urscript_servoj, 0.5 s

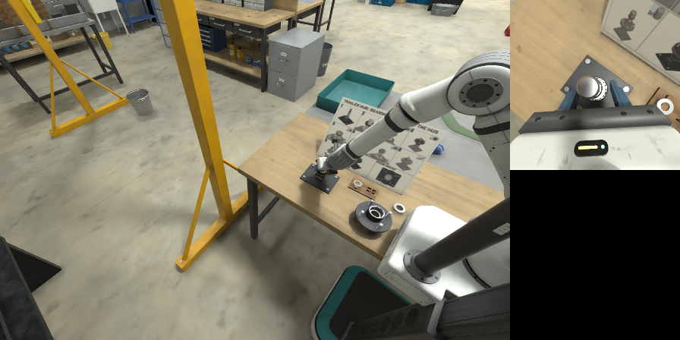R joints -90 43 113 -89 20 -51, 141 571 74, 35 37 -86, 72 -69 -1, 56. Torso joints 614. Base. Camera -524 351 793, 47 46 -75, 69 -73 -1
servoj([-1.5649, 0.7585, 1.9649, -1.5591, 0.3574, -0.8976])
rq_move(126)
set_torso([0.614])
set_base([0.000, 0.000, 0.0000])

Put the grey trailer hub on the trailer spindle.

servoj([-1.6093, 0.6536, 2.0175, -1.2403, 0.4353, -1.0550])
set_base([0.000, 0.000, 0.0002])
